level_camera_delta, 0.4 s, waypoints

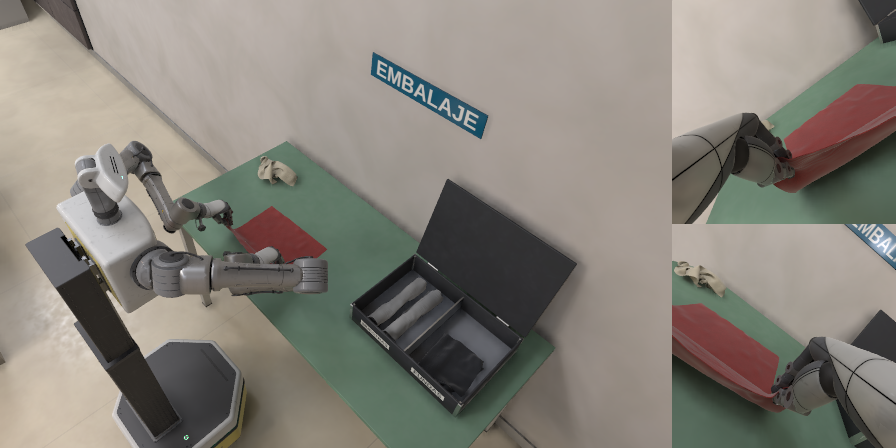R -202 1492 1118, 19 97 18, 70 -26 67, 0, tips 17 44 135, 26 53 136, 7 54 136, -11 51 131. L -405 1491 1335, 19 97 17, -70 26 -67, 0, tips 18 -47 135, 26 -56 136, 6 -53 135, -11 -52 132. Base. Camera 1603, 2 75 67, 100 -2 0

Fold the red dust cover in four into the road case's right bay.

R486512486500500500500t503530487i494481492m499491495 L486512488500500500500t503470486i494520491m500507496r500499500 B500500500
